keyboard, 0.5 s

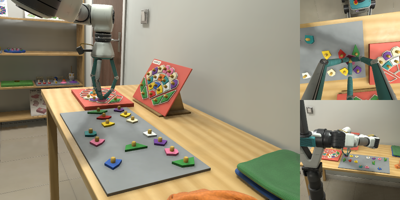R -167 260 961, 0 100 0, 15 0 99, 8, tips 0 -9 199, 9 5 199, -9 6 199. Base. Camera 1125, 2 26 96, 100 -6 0

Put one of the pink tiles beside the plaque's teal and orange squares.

> a27 w54 e20 x8
